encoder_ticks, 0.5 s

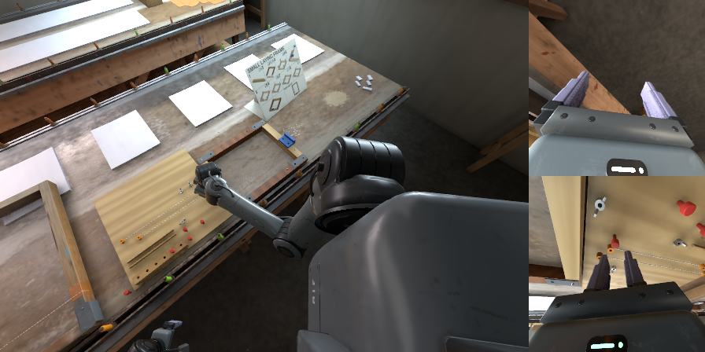R joints 5 -9 25 97 28 -77 -41, 474 -406 865, 33 -8 -94, 24 97 0, 28. L joints 9 -2 -15 77 -7 -86 22, 463 128 783, 0 0 -100, 0 100 0, 94. Torso joints 537. Base. Head -83 60. Camera 168 -66 1653, 6 -49 -87, -99 -12 0
2109,1949,2329,3154,2371,1169,1584,28,2145,2029,1881,2926,1968,1072,2296,94,537,0,0,2048,1102,2733

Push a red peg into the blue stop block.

2123,1920,2379,3103,2328,1227,1577,28,2145,2028,1881,2925,1968,1072,2297,94,537,0,0,2048,1102,2734
